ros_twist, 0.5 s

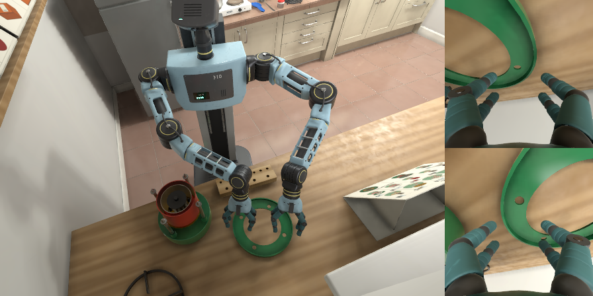R 597 48 768, 36 -10 -93, 27 96 0, 68, tips 18 -42 131, 19 42 131, -19 42 131, -19 -42 131. L 642 221 775, 55 -16 -82, 27 96 0, 67, tips 18 42 131, 19 -42 131, -19 -42 131, -19 42 131. Base. Camera 928 27 1650, -63 -1 -78, 10 99 -9

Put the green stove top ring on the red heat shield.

right_twist: {linear: {x: 0.001, y: 0.000, z: -0.031}, angular: {x: 0.00, y: 0.00, z: 0.00}}
right_gripper: {position: 0.060}
right_thumb: {thumb_x: 0.000, thumb_y: 0.006, thumb_z: 0.000}
right_index: {index_x: 0.000, index_y: -0.007, index_z: 0.000}
right_middle: {middle_x: 0.000, middle_y: -0.006, middle_z: 0.001}
right_ring: {ring_x: 0.000, ring_y: 0.009, ring_z: 0.000}
left_twist: {linear: {x: 0.001, y: -0.001, z: -0.046}, angular: {x: 0.00, y: 0.00, z: 0.00}}
left_gripper: {position: 0.063}
left_thumb: {thumb_x: 0.000, thumb_y: -0.002, thumb_z: -0.001}
left_index: {index_x: 0.000, index_y: 0.003, index_z: 0.000}
left_middle: {middle_x: 0.000, middle_y: 0.004, middle_z: -0.001}
left_ring: {ring_x: 0.000, ring_y: -0.004, ring_z: -0.001}
cmd_vel: {linear: {x: 0.000, y: 0.000}, angular: {z: 0.000}}
